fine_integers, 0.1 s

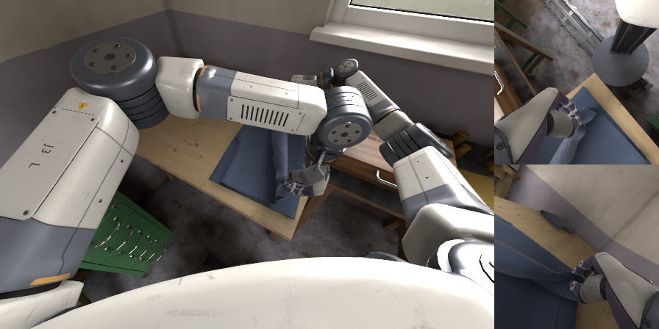R 716 -260 55, 21 38 -90, 44 79 43, 0, tips 21 48 121, 24 63 126, 4 59 125, -12 54 122, -28 56 109. L 324 -145 82, 40 47 -78, 51 59 62, 0, tips 18 -50 120, 16 -62 126, 4 -54 124, -12 -52 122, -27 -53 110. Base. Head -9 54. Camera 122 -11 469, 58 -9 -81, -15 -99 0
71582,-26037,5539,7471,28666,6564,0,2114,4762,12052,2425,6335,12642,397,5929,12540,-1223,5382,12166,-2797,5645,10897,32385,-14508,8150,9629,25986,9039,0,1829,-4960,12035,1619,-6173,12602,363,-5383,12406,-1235,-5153,12189,-2721,-5339,10953,0,0,0,-1511,9395

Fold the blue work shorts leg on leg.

71557,-26206,5253,7190,28642,6842,0,2000,7251,10561,1998,3864,11618,449,4926,12061,-1224,5374,12167,-2791,5640,10898,32063,-14835,6683,9645,25698,9390,0,1993,-7410,10536,2002,-3691,11599,465,-4613,11987,-1235,-5177,12182,-2708,-5338,10954,-1,-2,0,-1484,9404
